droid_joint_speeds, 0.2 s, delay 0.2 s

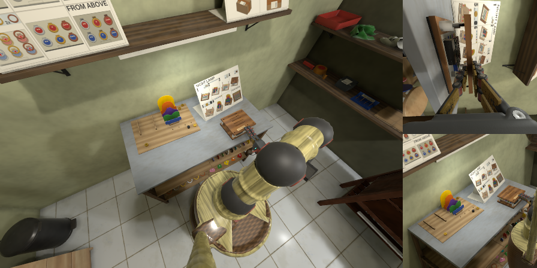R joints 83 22 71 85 -75 -90 92, 347 -401 71, 99 -15 1, -1 0 100, 11. Torso joints 196. Base. Camera 33 152 874, 47 -26 -85, -49 -87 0

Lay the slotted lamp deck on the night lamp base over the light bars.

[0.00, 0.02, 0.00, -0.02, 0.00, 0.00, 0.00, 1.00, 0.000, 0.000, 0.000, 0.00]
